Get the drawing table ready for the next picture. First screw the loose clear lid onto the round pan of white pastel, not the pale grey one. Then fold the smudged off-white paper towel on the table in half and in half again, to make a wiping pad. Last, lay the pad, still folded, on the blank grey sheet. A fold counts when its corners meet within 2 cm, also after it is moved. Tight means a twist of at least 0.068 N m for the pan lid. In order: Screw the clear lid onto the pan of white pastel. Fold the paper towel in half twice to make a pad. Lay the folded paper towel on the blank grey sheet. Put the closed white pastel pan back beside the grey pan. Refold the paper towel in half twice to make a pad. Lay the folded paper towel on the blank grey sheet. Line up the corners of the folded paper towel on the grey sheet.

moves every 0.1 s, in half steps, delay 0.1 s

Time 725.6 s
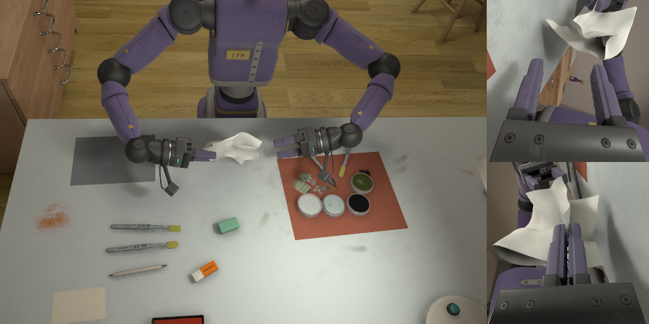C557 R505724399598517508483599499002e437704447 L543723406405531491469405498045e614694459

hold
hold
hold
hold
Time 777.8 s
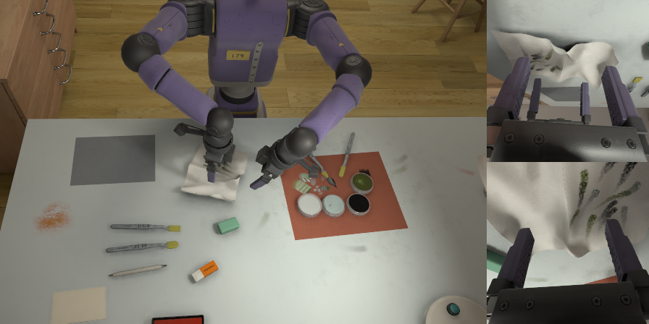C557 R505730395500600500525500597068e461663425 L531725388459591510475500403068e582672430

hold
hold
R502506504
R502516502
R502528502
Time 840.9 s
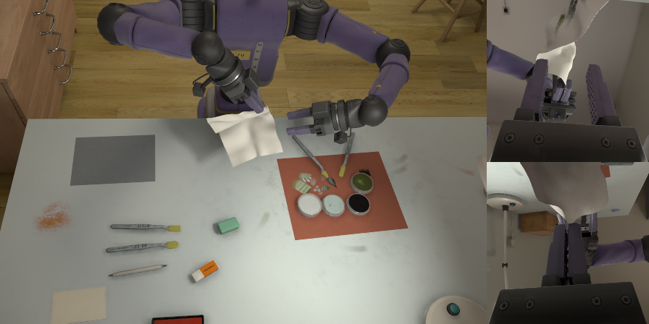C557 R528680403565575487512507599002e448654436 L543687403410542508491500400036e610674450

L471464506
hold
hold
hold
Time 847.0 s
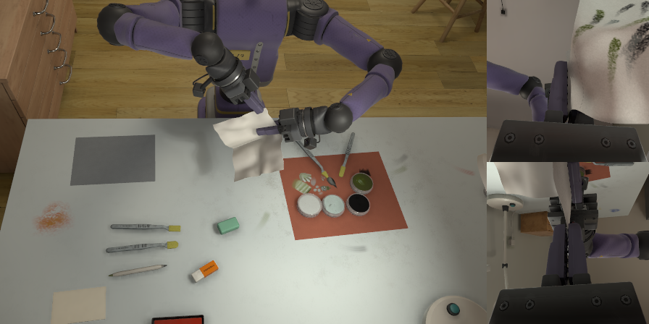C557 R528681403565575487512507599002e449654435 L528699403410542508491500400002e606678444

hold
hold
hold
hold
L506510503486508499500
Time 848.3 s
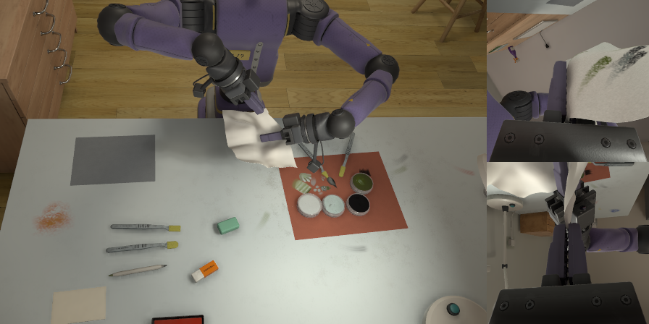C557 R528681403565575487512507599002e449655435 L532705401412547508462441429004e606684444

L504506502488506499500
hold
L500502502498500500509
hold
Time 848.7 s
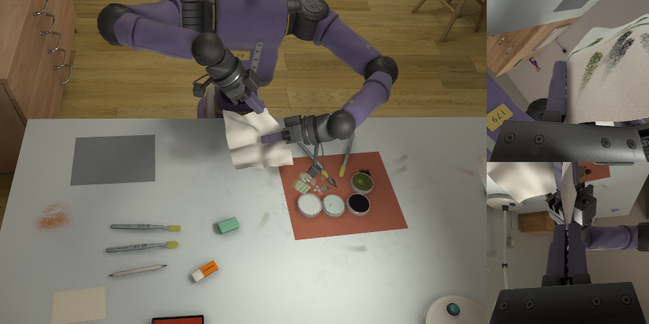C557 R528681403565575487512507599002e449654435 L533706401413548508458435437004e606684444

hold
hold
hold
hold
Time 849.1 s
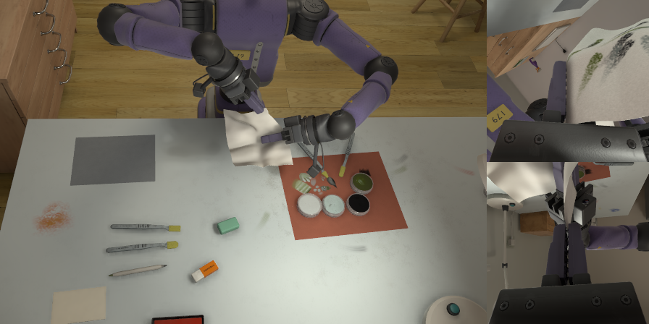C557 R528681403565575487512507599002e449654435 L532706401413548508458435437004e606684444

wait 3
L502504502500500498500
L506508503499500490500
L510510503498500480500
L510510503498500476500
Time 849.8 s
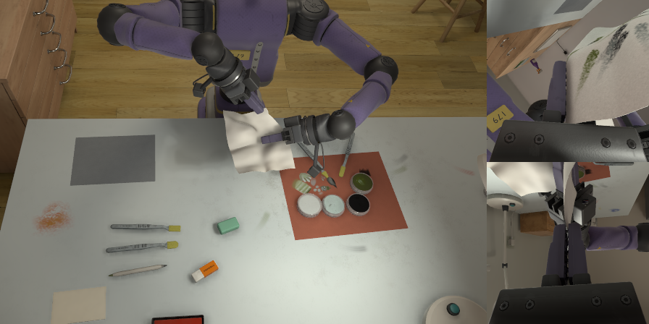C557 R528681403565575487512507599002e449655435 L533706401415552507455437437004e605682444

L510512501498500478509
L508510501499500486500
L504504502501500494509
L500502504500500498497
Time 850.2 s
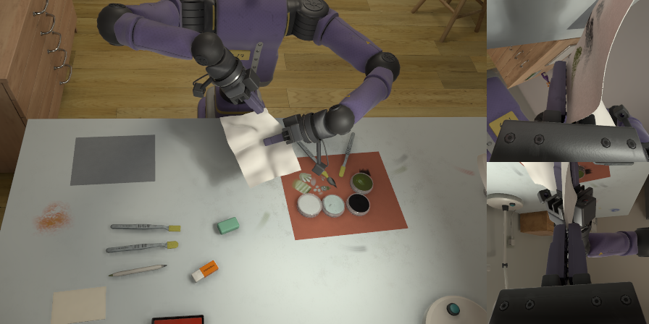C557 R528681403565575487512507599002e448654435 L535708401422562507448442437004e605680444

hold
hold
L502500502
hold
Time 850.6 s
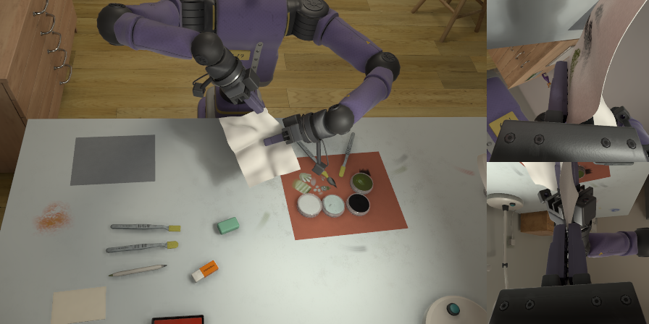C557 R528681403565575487512507599002e449654435 L535708401422563507448442437002e605680444

hold
hold
R498498502502498500500 L500502502498502500500
R499498492506494499500 L500502502492506499500
R498500482510490499500 L500500502486512501500
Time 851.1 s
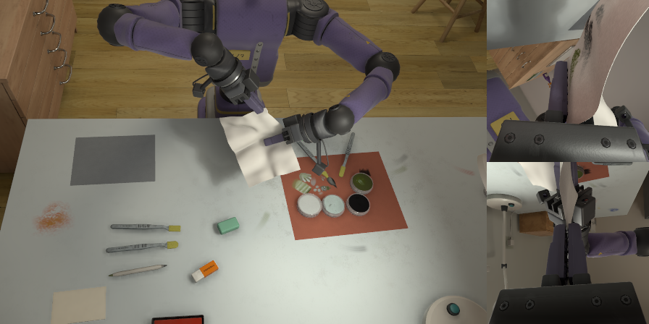C557 R528681402565575490510504599002e449655434 L535708401422563507446441440002e605680443

R498502478514488499500 L498500502482514500500
R500502478514488499500 L498498502482514500500
R502502478514490499500 L498498502482514502500
R502504480514490499500 L498498502482514502500
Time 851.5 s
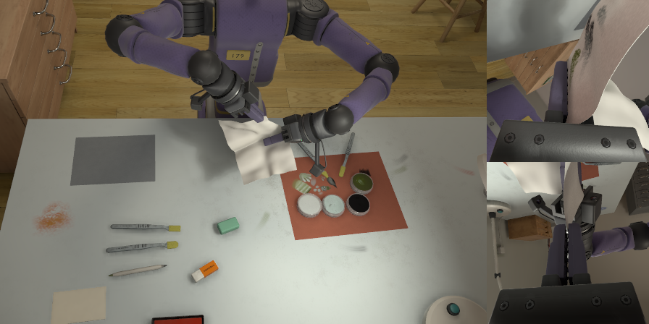C557 R528682396566575505501493600002e455658430 L534708401422563507442433455002e604681443

R504506480514488499500 L498498502482514500500
R504508480514488499500 L498498502482514500500
R504508480514488499500 L498496502482516502500
R506508480514488499500 L498496502484516503500
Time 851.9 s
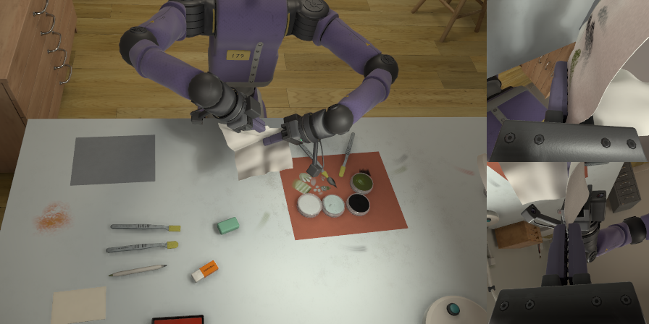C557 R529683391566573520491481598002e463661425 L534707400423563507438427471002e604682443

R508510483512490499500 L498498504484514501500
R507512485512490499500 L498498504484512501500
L498498504490508501500
hold
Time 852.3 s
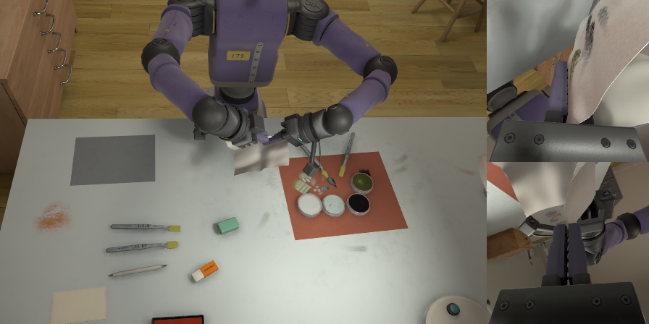C557 R531686387564570531484473595002e473664422 L534707400423563507437424484002e604682442

R496498504 L498498504498500500500
R496498504500500500500
hold
hold
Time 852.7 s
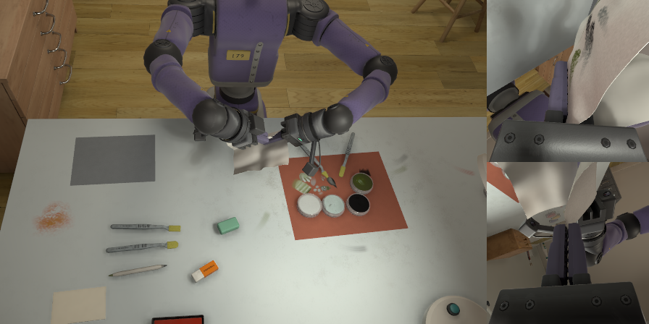C557 R531686387564570531484473595002e474664422 L534707400423563507437424484002e604682442

hold
L500500504
R497498506500500500524
hold
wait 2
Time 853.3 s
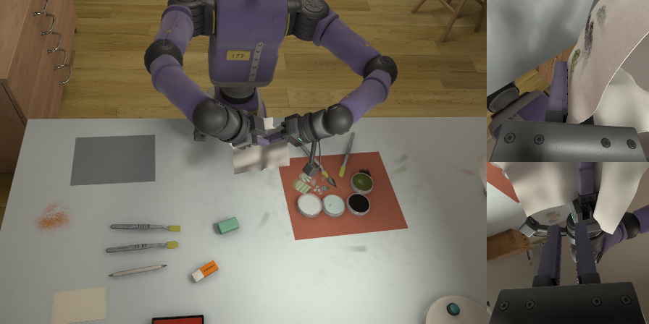C557 R531686387564570531484473595025e474664422 L534707400423563507437424485002e604682443

hold
hold
hold
R496494506496502500500 L500498502504496500500
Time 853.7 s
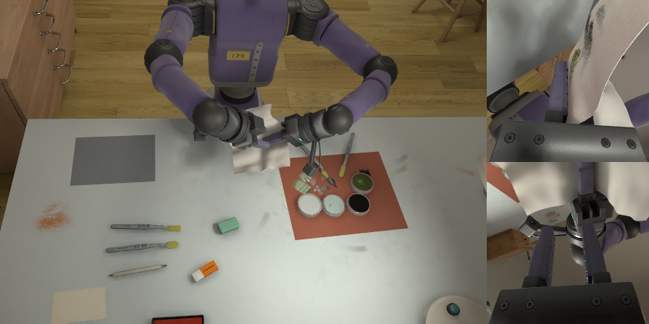C557 R531685387564570531484473595026e474664422 L534707400423563507437424485002e604682443

R489488507494506499500 L500500504512490499500
R479478508490510501500 L500500504522482498500
R469472511484512503509 L502502504530476497500e496490496
R458478522484514505500 L503502506541466495500
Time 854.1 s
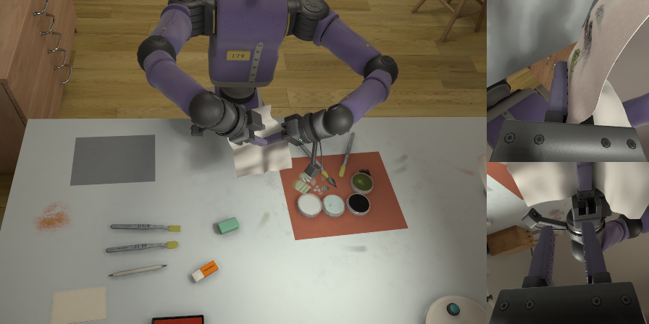C557 R528682388565572523489479597026e465661424 L534707400422563507439428469002e604681443

R447488534485514507520 L503502508549460496500
R440496543485512509500 L499500506540468499500
R438502547485512511510 L494498503524482502500
R438504547487512509500e436496549 L490494503525482508500
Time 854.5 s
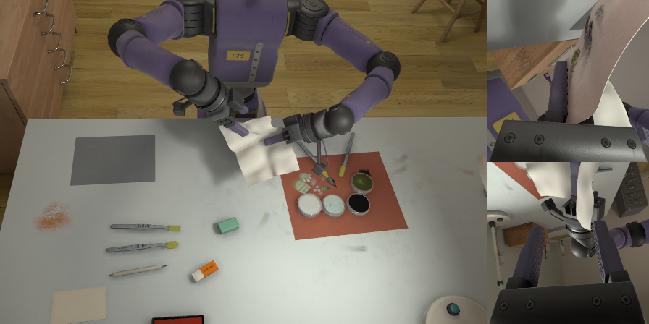C557 R516680395562578506501491600053e448659434 L535708401422562507450444435002e605680444

R442506545489510509504 L488492503533476513500
R457504536491508507500 L486492503541474514500
R472502524494504505500 L484490503547472514500
R485500511498502504500 L482488502547472514500
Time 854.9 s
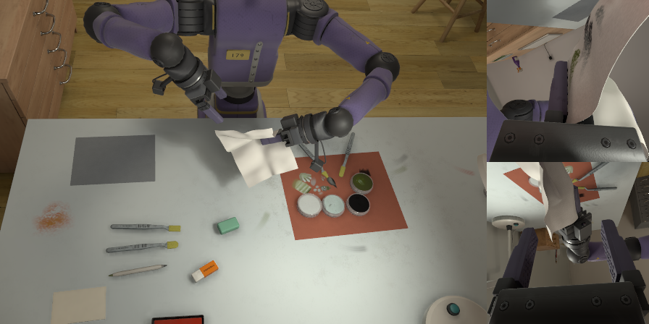C557 R505681404558581495509500600060e438659443 L531706401415552508468461414002e605681443

L480484504545476512500
L475476506543478508500
R502500504 L469470509540480503500
L465466511538482499500
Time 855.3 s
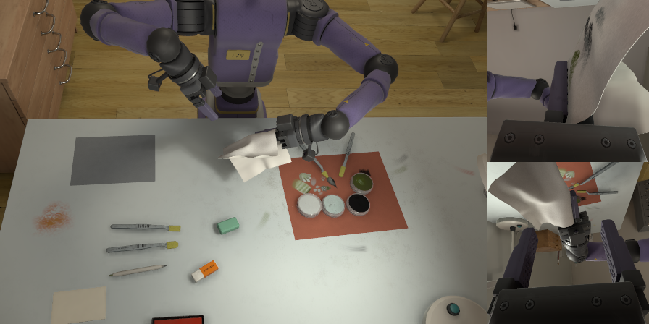C557 R504681404557582494509500600060e437659443 L526702402410543508487492401002e603680442

L463462511538482497500
L465464511536482497500
L469468511532484497500
L477476508524488498500
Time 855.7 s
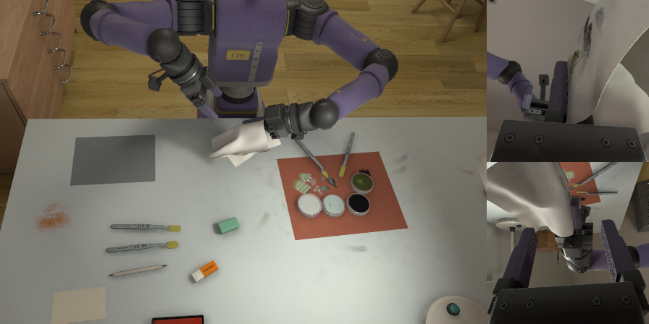C557 R504681404557582494509500600060e437659443 L518695403410543508501521402002e600673440

L486482505516492499500
hold
L500498504
hold
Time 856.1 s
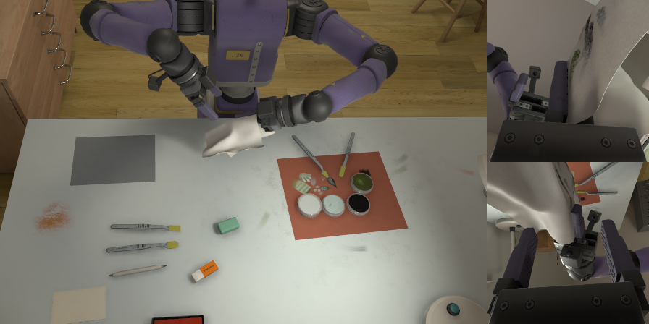C557 R504681404557582494509500600060e437659443 L515692404410543508506531405002e599671439

hold
R496504502498500504500 L502498504506498501500
R490512501497502510508 L500498504514494499500
R484520501494504518500 L500496504524488498500
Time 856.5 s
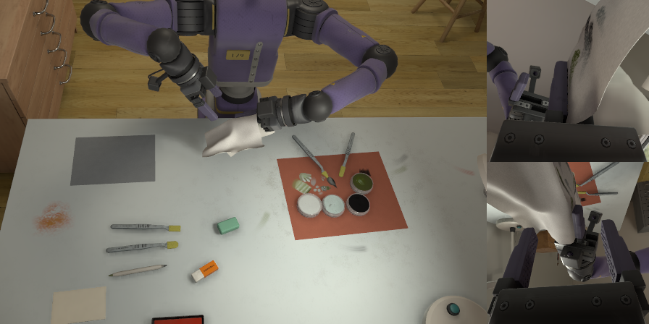C557 R503682404555583494509501600060e437659444 L515692404410542508507534406002e599671439

R480528498492506521500 L501496506532484497500
R484524501494506518500 L501496508536482497500
R490516501497504514500 L499496508534484497500
R494506501 L499498506526488498500
